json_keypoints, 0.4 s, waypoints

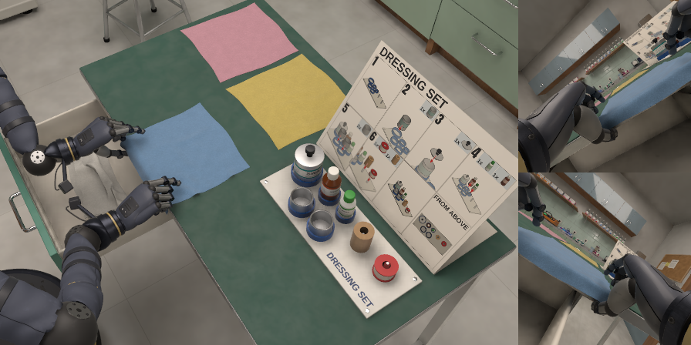R 560 -213 825, 76 0 -65, 65 0 76, 42, tips 15 7 124, 15 85 126, 6 44 74, -10 40 66, -22 39 60. L 576 -24 825, 76 -13 -64, -63 11 -77, 41, tips 15 -8 124, 15 -85 126, 6 -43 74, -10 -40 66, -22 -39 60. Base. Camera 303 -891 1895, 35 46 -82, 79 -61 0
{"right": {"points": [468.8, -213.8, 902.7, 540.1, -213.6, 801.3, 580.4, -213.3, 848.6], "thumb": [14.9, 7.2, 124.1], "index": [15.1, 84.8, 125.6], "middle": [6.2, 43.9, 74.5], "ring": [-9.8, 40.2, 66.0], "little": [-21.5, 39.3, 59.6]}, "left": {"points": [485.0, -8.5, 902.3, 556.6, -20.4, 802.0, 595.1, -27.3, 848.9], "thumb": [14.6, -8.1, 124.1], "index": [14.7, -85.1, 125.5], "middle": [6.2, -43.4, 74.1], "ring": [-9.8, -40.4, 65.8], "little": [-21.7, -39.5, 59.7]}, "base": [0.0, 0.0, 0.000]}

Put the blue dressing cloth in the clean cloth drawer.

{"right": {"points": [459.5, -213.0, 929.8, 531.2, -213.0, 828.9, 570.6, -212.7, 875.2], "thumb": [15.0, 8.4, 124.2], "index": [15.4, 85.3, 125.4], "middle": [6.2, 44.1, 74.1], "ring": [-9.8, 40.9, 65.8], "little": [-21.4, 39.4, 59.5]}, "left": {"points": [475.5, -8.3, 928.9, 547.0, -20.3, 828.6, 585.6, -27.1, 875.6], "thumb": [14.7, -8.0, 124.1], "index": [14.7, -85.2, 125.5], "middle": [6.2, -43.4, 74.2], "little": [-21.5, -39.5, 59.8]}, "base": [0.2, 0.0, 0.000]}
